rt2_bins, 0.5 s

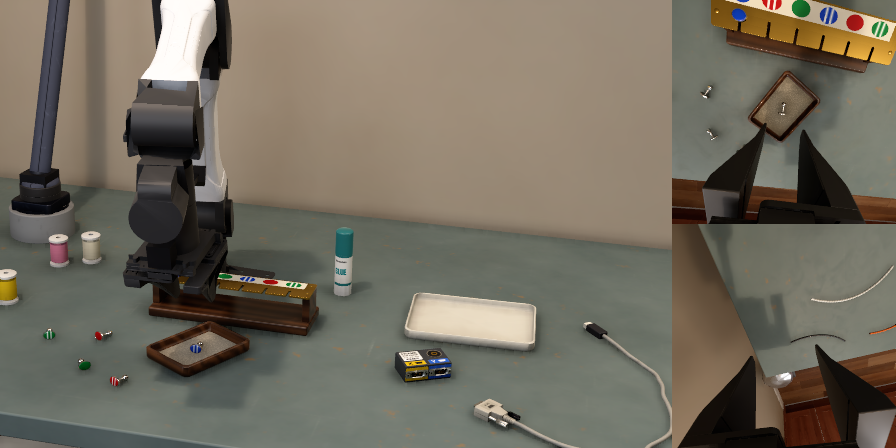R 397 -294 121, 4 5 -100, -2 100 5, 75. L 311 387 91, -14 2 -99, -4 100 2, 43. Camera 1477 875 661, -90 -24 -36, -27 96 3

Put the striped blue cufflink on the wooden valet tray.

0 128 128 128 128 128 128 0 127 129 136 127 126 128 100
